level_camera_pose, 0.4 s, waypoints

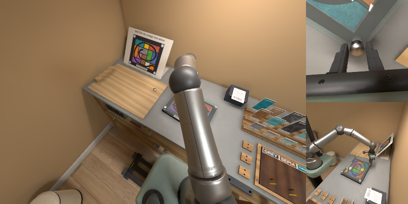R 211 630 579, 0 100 0, -100 0 -5, 29. Base. Camera 689, 0 82 57, 100 0 0
R553658395500600500400500495029 B500500500

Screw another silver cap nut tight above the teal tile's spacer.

R553658395500600500438500421039
